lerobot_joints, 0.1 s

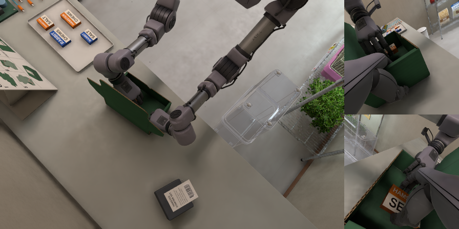R joints 40 -14 67 26 -103 -76, 575 -47 899, 0 0 -100, -5 100 0, 53, tips 15 12 124, 23 80 126, 5 80 125, -14 81 122, -34 75 109. L joints 39 -4 63 42 -102 -74, 565 108 867, -12 -11 -99, -3 99 -10, 3, tips 17 -39 123, 21 -57 125, 5 -57 124, -12 -56 121, -30 -58 109. Torso joints 477. Base. Camera 874 239 1961, -31 -9 -95, -62 77 13
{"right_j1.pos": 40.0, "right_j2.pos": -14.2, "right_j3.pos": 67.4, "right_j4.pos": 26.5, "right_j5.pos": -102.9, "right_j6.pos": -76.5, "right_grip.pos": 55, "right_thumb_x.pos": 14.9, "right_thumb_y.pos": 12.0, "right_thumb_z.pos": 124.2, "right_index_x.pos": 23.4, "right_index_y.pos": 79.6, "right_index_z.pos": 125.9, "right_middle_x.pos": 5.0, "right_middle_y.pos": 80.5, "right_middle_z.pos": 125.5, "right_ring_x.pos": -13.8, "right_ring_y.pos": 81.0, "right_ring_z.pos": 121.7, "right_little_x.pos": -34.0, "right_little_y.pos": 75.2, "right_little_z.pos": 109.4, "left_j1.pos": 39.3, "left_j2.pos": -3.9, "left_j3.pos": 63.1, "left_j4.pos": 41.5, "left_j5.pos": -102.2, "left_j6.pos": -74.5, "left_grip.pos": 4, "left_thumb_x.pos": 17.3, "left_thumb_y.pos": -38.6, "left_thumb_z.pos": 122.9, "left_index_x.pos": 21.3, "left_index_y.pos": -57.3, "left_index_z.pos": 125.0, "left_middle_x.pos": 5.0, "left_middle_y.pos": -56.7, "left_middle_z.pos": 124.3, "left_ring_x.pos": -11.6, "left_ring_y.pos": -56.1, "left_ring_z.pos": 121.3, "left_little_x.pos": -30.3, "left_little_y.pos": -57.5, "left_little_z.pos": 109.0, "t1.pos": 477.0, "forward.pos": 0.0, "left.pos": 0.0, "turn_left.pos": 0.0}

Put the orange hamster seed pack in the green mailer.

{"right_j1.pos": 39.1, "right_j2.pos": -13.7, "right_j3.pos": 64.2, "right_j4.pos": 26.3, "right_j5.pos": -99.2, "right_j6.pos": -78.6, "right_grip.pos": 40, "right_thumb_x.pos": 15.9, "right_thumb_y.pos": 25.3, "right_thumb_z.pos": 123.0, "right_index_x.pos": 22.5, "right_index_y.pos": 71.4, "right_index_z.pos": 125.2, "right_middle_x.pos": 5.0, "right_middle_y.pos": 76.5, "right_middle_z.pos": 124.9, "right_ring_x.pos": -13.7, "right_ring_y.pos": 79.1, "right_ring_z.pos": 121.2, "right_little_x.pos": -33.9, "right_little_y.pos": 75.8, "right_little_z.pos": 109.5, "left_j1.pos": 38.6, "left_j2.pos": -3.9, "left_j3.pos": 63.2, "left_j4.pos": 41.3, "left_j5.pos": -101.7, "left_j6.pos": -74.4, "left_grip.pos": 0, "left_thumb_x.pos": 22.7, "left_thumb_y.pos": -62.8, "left_thumb_z.pos": 112.1, "left_index_x.pos": 20.3, "left_index_y.pos": -47.2, "left_index_z.pos": 121.6, "left_middle_x.pos": 5.0, "left_middle_y.pos": -47.7, "left_middle_z.pos": 119.8, "left_ring_x.pos": -10.6, "left_ring_y.pos": -49.0, "left_ring_z.pos": 118.2, "left_little_x.pos": -31.2, "left_little_y.pos": -57.1, "left_little_z.pos": 109.0, "t1.pos": 476.8, "forward.pos": -0.1, "left.pos": 0.0, "turn_left.pos": 0.0}
